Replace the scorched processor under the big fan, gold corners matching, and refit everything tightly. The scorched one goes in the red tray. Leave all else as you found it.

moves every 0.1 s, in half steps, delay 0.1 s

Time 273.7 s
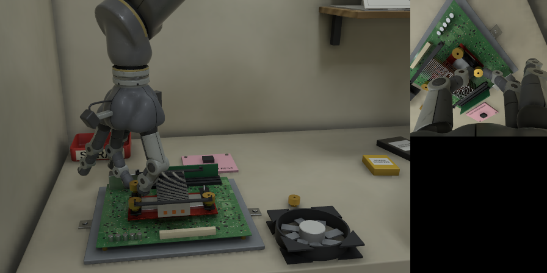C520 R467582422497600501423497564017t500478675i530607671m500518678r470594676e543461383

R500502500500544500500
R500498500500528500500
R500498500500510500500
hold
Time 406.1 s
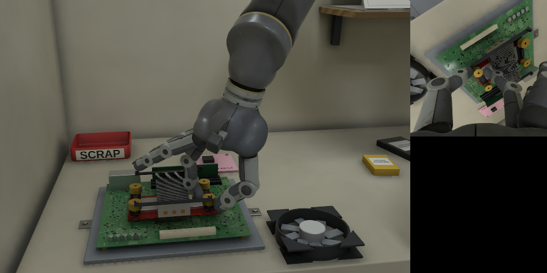C520 R501584412473596511412471538020t500476676i530624657m500519679r470624657e571435387

Rt500536481i500493506m500451468r500493506
R500500500500504500500t500534482i500492506r500492506
R497500500501520502500t500532484i500492506m500454471r500492506
R497498500501536502500t500526488i500492506m500460477r500492506
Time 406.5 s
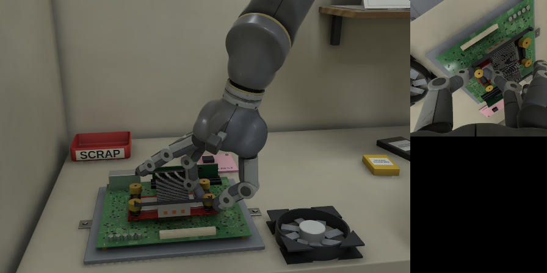C520 R501584411474596512414471541015t500480675i530616664m500518678r470616664e570436386

R497498500501544502500t500521491i500492505m500466482r500492505
R497500500501542502500t500525489i500492505m500461478r500492505
R497500500501526502500t500528487i500492505m500457474r500492505
Rt500531485i500492505m500452470r500492505
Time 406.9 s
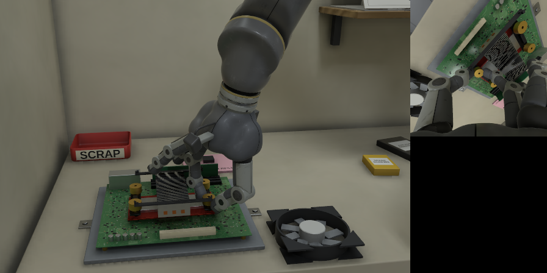C520 R501584411478596519429471564015t500480675i530607670m500518678r470606671e568438375

R498500501501504502500t500532483i500492504m500451467
Rr500497502
Rt500532484r500499500
R498498501501506502500i500496502
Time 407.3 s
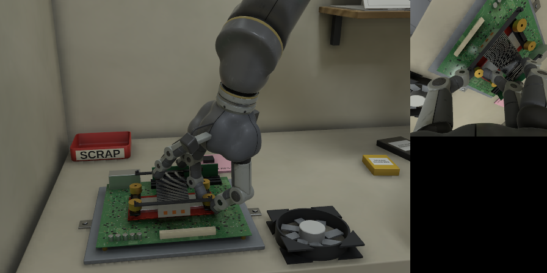C520 R501584411479596519430471566015t500480674i530598675m500518678r470600675e567438373

R498498501501528502500
R497498500501548502500i500497501r500498501
R497498500501536502500
R498498501
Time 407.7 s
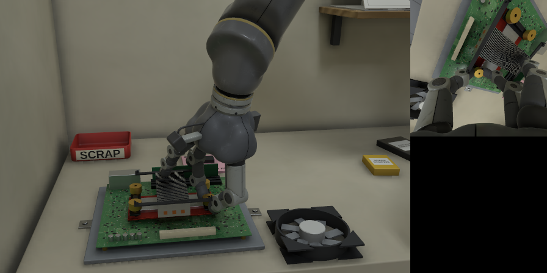C520 R500584411484596523446471579015t500480674i530595676m500518678r470599675e565440366

R500498503501504502500
hold
Rt500525489m500461478r500499500
Rt500509497m500485494r500499500
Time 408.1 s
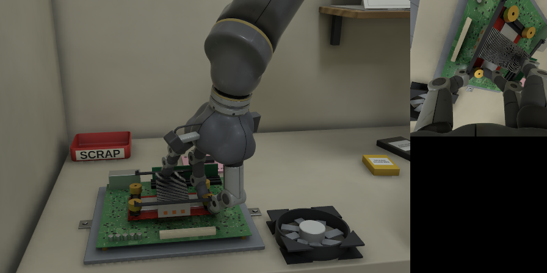C520 R500584411484596524448471580015t500480674i530594676m500518678r470598676e565441364

R500498503501496502500t500499500m500501500r500501500
R500500503500472500500t500498500m500502500r500501500
R502500503500448500500t500498500m500503500
R502500503501440502500t500497500m500503500e519480568
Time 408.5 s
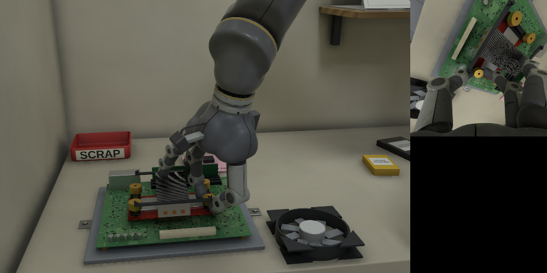C520 R500584411480596521436471571020t500477675i530594676m500520678r470598675e566440368

R502500503501438502500e517486566
R502500503500446500500t500499499
R501500504500470500500
Rm500501500
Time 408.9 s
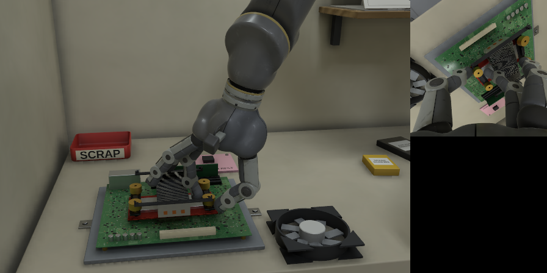C520 R500584412473595512413470540024t500474675i530594676m500521678r470598676e570436382

hold
Rm500502500
Rt500502501i500530481m500496500r500527481
hold
